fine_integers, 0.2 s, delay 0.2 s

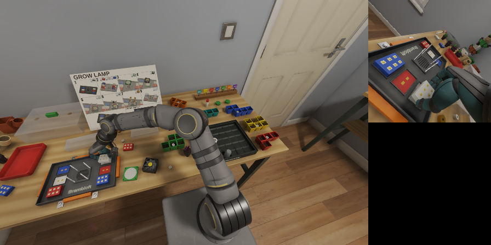R 403 414 32, 0 -1 -100, 1 100 -1, 39, tips 14 14 105, 12 65 105, 2 65 105. Base. Camera 16 139 604, 65 -18 -74, -26 -96 0
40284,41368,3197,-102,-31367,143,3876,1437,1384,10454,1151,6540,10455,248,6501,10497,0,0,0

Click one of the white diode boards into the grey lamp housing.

40309,41388,2405,-114,-31374,127,2376,1489,5187,8954,1669,3855,9770,373,5202,10201,1,6,1
